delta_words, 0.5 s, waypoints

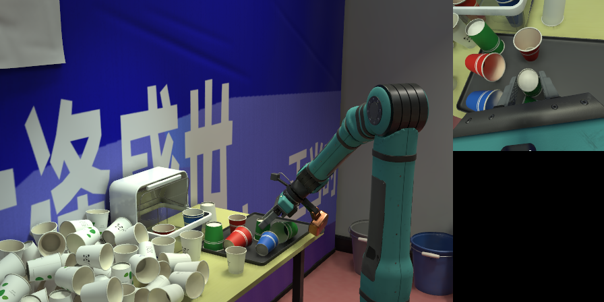R 121 680 1873, -68 72 12, 17 0 99, 43. Camera 1462, 0 23 97, 100 0 0

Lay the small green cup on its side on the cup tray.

R left 1 up 41 away 2 cw 1 tipright 1 close 2
